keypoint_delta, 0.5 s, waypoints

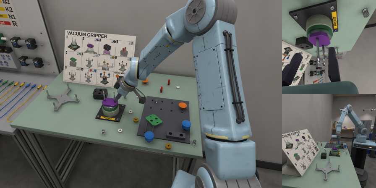R -100 530 632, -52 85 10, -18 1 -98, 59. Base. Camera 651, 1 62 78, 100 -2 0

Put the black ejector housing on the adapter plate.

R452442545535518496539518484
